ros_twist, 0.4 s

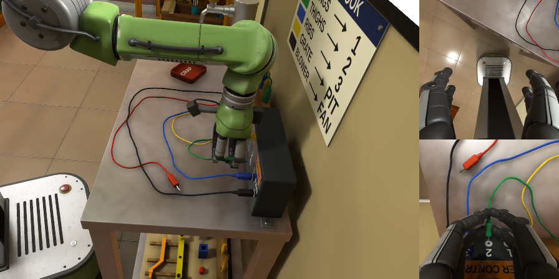R 516 -395 54, -2 1 -100, 37 93 0, 0, tips 18 -4 146, 18 6 147, -18 9 146, -18 -12 146. L 311 69 207, 0 0 -100, 0 -100 0, 126, tips 18 74 147, 18 -74 147, -18 -74 147, -18 74 147. Base. Camera 246 -793 539, 37 64 -68, 91 -41 11

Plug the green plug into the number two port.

right_twist: {linear: {x: 0.030, y: -0.014, z: -0.006}, angular: {x: 0.00, y: 0.00, z: 0.02}}
right_gripper: {position: 0.000}
right_thumb: {thumb_x: 0.000, thumb_y: 0.000, thumb_z: 0.000}
right_index: {index_x: 0.000, index_y: 0.000, index_z: 0.000}
right_middle: {middle_x: 0.000, middle_y: 0.000, middle_z: 0.000}
right_ring: {ring_x: 0.000, ring_y: 0.000, ring_z: 0.000}
left_twist: {linear: {x: 0.000, y: 0.000, z: 0.000}, angular: {x: 0.00, y: 0.00, z: 0.00}}
left_gripper: {position: 0.126}
left_thumb: {thumb_x: 0.000, thumb_y: 0.000, thumb_z: 0.000}
left_index: {index_x: 0.000, index_y: 0.000, index_z: 0.000}
left_middle: {middle_x: 0.000, middle_y: 0.000, middle_z: 0.000}
left_ring: {ring_x: 0.000, ring_y: 0.000, ring_z: 0.000}
cmd_vel: {linear: {x: 0.000, y: 0.000}, angular: {z: 0.000}}
